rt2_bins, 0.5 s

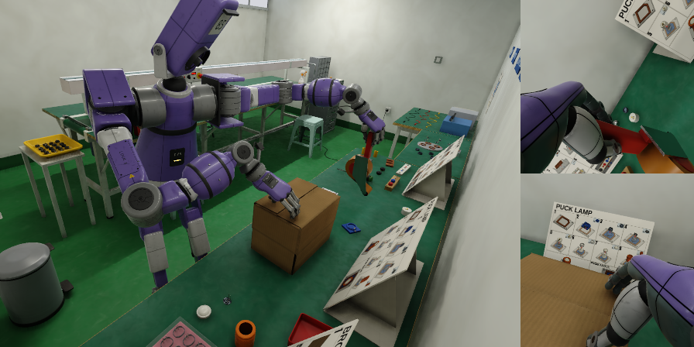R 388 214 1012, -5 43 -90, 96 26 7, 73, tips 17 3 124, 21 91 126, 4 92 125, -11 92 121. L 299 748 1107, -7 40 -91, -99 -14 2, 13, tips 18 -27 125, 22 -55 125, 5 -55 126, -12 -48 120. Base. Camera 956 -329 1522, -70 54 -46, 57 82 8

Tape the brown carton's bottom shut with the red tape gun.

0 128 128 128 128 128 128 59 128 128 128 128 128 128 128 128 128 128 128 128 127 96 144 113 129 57 255 127 129 129 128 125 129 128 127 128 128 129 128 128 128 128
